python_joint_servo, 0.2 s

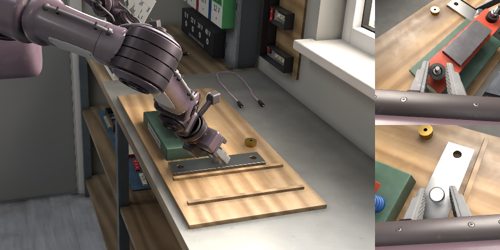R joints 81 51 -121 109 -11 -30 -82, 531 -120 41, 60 32 -73, 47 -88 0, 38. L joints 84 74 -111 122 -19 -7 -105, 479 148 128, 48 -57 -67, -77 -64 -1, 26. Torso joints 766. Base. Camera 60 -1318 698, 28 87 -41, 95 -30 3
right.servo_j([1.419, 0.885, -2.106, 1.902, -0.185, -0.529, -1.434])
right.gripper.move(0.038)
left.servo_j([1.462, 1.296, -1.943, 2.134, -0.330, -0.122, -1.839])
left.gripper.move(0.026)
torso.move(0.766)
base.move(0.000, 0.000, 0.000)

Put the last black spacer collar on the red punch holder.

right.servo_j([1.417, 0.884, -2.107, 1.900, -0.182, -0.529, -1.435])
left.servo_j([1.448, 1.289, -1.948, 2.125, -0.314, -0.124, -1.850])
left.gripper.move(0.000)
